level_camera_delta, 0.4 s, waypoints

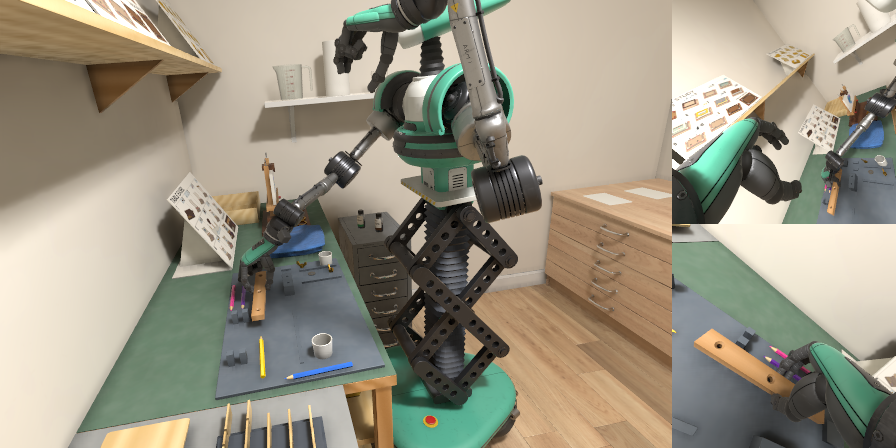R -249 504 933, 0 100 -1, -99 0 -16, 25, tips 15 26 124, 24 66 125, 7 66 125, -10 40 59, -21 40 54. L 42 -11 758, -37 87 33, 63 50 -59, 57, tips 15 -11 124, 23 -83 126, 6 -82 126, -10 -40 66, -21 -39 59. Base. Camera 1315, -3 34 94, 100 8 0

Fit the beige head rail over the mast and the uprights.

R499481500500500500485t502518495i499490497m500490497r499502498l500501498 L500500500t500499500r500500500l500500500 B500500500
